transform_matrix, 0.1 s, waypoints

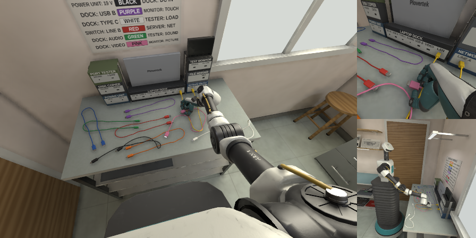R 622 -177 801, -12 49 -87, 97 25 0, 16, tips 17 26 106, 17 69 108, 6 44 75, -10 40 66, -22 39 60. Base. Head -13 52. Camera 72 -20 1490, 58 -13 -80, -22 -98 0
matrix: -0.213 0.969 -0.123 0.622 0.839 0.246 0.485 -0.177 0.501 0.000 -0.866 0.801; gripper: 0.016; thumb: 0.017 0.026 0.106; index: 0.017 0.069 0.108; middle: 0.006 0.044 0.075; ring: -0.010 0.040 0.066; little: -0.022 0.039 0.060
base: 0.000 0.000 0.000
head: -0.222 0.915

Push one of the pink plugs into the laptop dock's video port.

matrix: -0.212 0.969 -0.123 0.622 0.839 0.245 0.485 -0.178 0.501 0.000 -0.866 0.801; gripper: 0.007; thumb: 0.017 0.031 0.106; index: 0.017 0.063 0.108; middle: 0.006 0.043 0.075; ring: -0.010 0.040 0.067; little: -0.021 0.039 0.059
head: -0.223 0.914
